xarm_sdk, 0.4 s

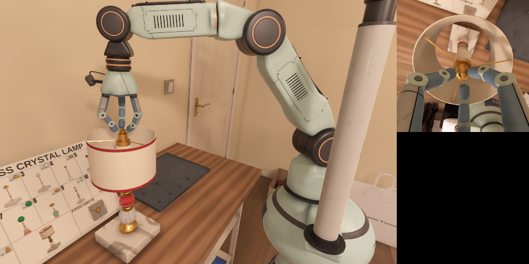R 472 346 402, 1 0 -100, -25 -97 -1, 24, tips 0 -20 145, 18 8 146, -16 12 146. Base. Camera 13 726 612, 46 -81 -35, -86 -51 7
arm.set_servo_cartesian([471.6, 345.5, 401.8, -179.7, -0.3, -14.4])
arm.set_gripper_position(145)
arm.move_thumb(0.0, -20.4, 145.3)
arm.move_index(18.4, 7.6, 145.6)
arm.move_middle(-16.0, 12.3, 145.8)
base.move(0.0, 0.0, 0.0)

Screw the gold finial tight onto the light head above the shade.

arm.set_servo_cartesian([432.5, 317.7, 449.0, -172.1, -6.2, -14.9])
arm.set_gripper_position(470)
arm.move_thumb(0.0, -47.4, 146.3)
arm.move_index(41.4, 23.6, 146.6)
arm.move_middle(-41.0, 24.4, 146.8)
base.move(-0.1, 0.1, 0.0)
